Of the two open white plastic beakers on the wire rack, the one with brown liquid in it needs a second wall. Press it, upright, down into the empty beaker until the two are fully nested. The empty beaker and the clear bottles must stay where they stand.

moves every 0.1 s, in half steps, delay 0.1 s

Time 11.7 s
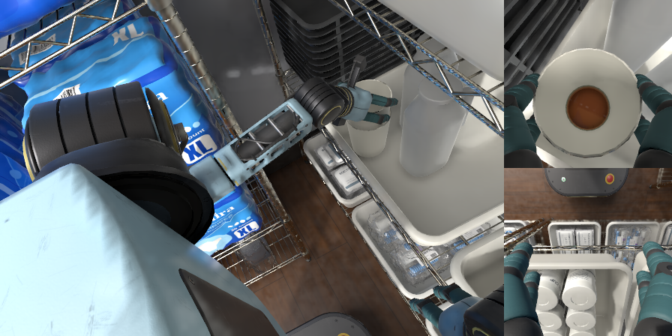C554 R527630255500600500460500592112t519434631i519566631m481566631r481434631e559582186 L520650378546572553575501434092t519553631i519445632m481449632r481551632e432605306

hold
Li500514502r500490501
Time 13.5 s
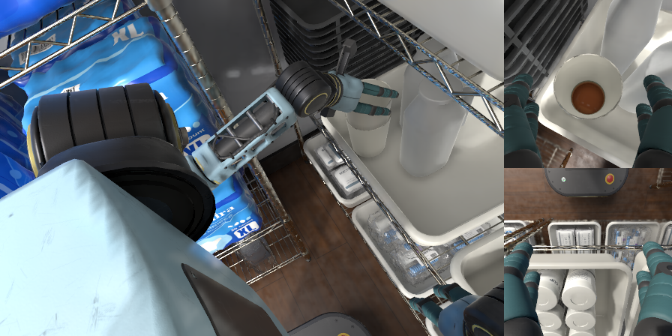C554 R528630255500600500460500592112t519434631i519566631m481566631r481434631e559581186 L514634372546572552575500434112t518566631i519434631m481434631r481566631e425602304

L435476427e436472432
L447486438e448472439
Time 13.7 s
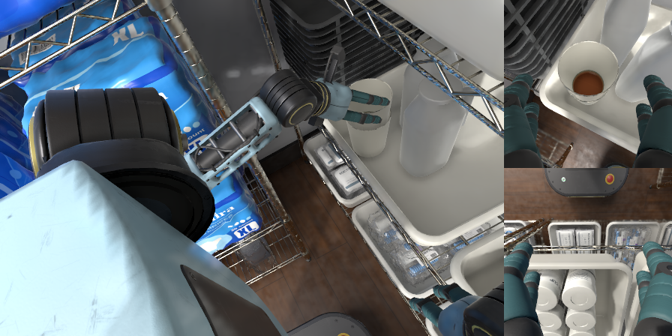C554 R527630255500600500460500592112t519434631i519566631m481566631r481434631e559582186 L508631365546572552575500434112t518566631i519434631m481434631r481566631e419600299

L463492456e466478456
L478496476e481486475
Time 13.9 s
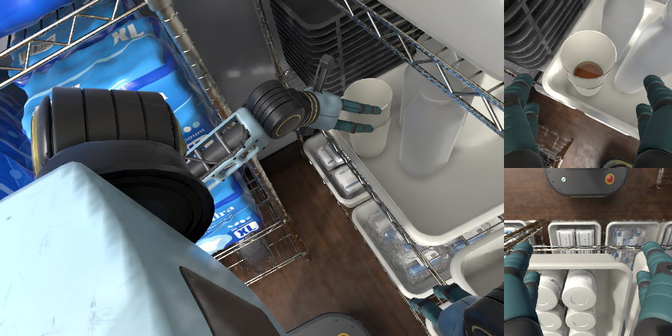C554 R527630255500600500460500592112t519434631i519566631m481566631r481434631e559582186 L504630360546572552575500434112t518566631i519434631m481434631r481566631e414598293

hold
hold
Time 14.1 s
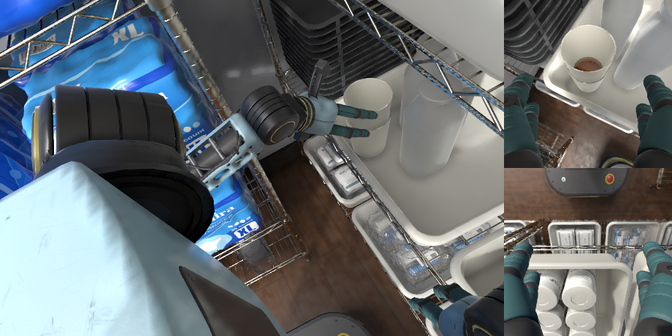C554 R528630255500600500460500592112t519434631i519566631m481566631r481434631e559581186 L502630358546572552575501434112t518566631i519434631m481434631r481566631e412596290

hold
hold
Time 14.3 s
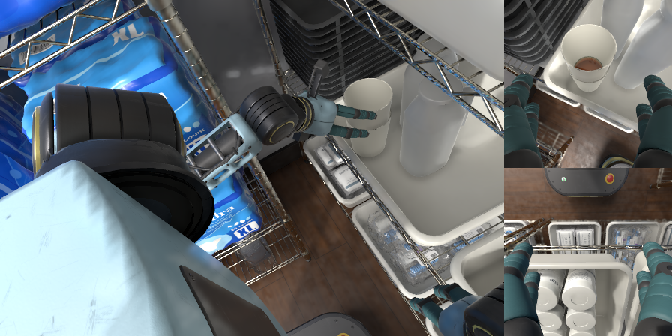C554 R528630255500600500460500592112t519434631i519566631m481566631r481434631e559581186 L502630358546572552575500434112t518566631i519434631m481434631r481566631e412596290

hold
L498498496
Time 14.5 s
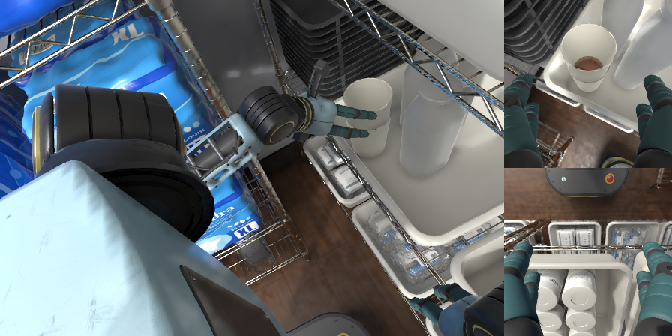C554 R528630255500600500460500592112t519434631i519566631m481566631r481434631e559581186 L502630358546572552575500434112t518566631i519434631m481434631r481566631e412596290

hold
hold
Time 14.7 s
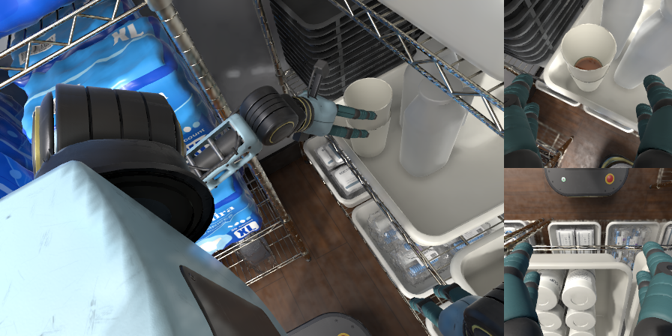C554 R528630255500600500460500592112t519434631i519566631m481566631r481434631e559581186 L502630358546572552575500434112t518566631i519434631m481434631r481566631e411596290

hold
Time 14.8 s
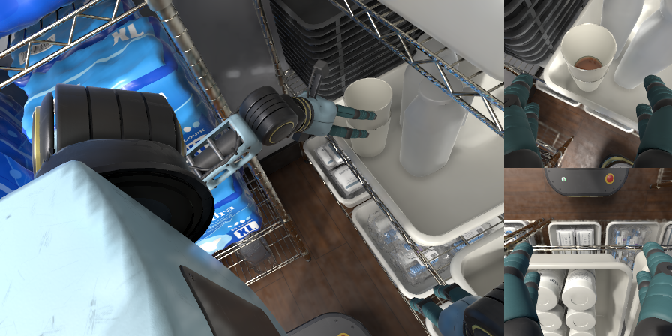C554 R528630255500600500460500592112t519434631i519566631m481566631r481434631e559581186 L502630358546572552575500434112t518566631i519434631m481434631r481566631e411596290

hold
hold
L500498497
done
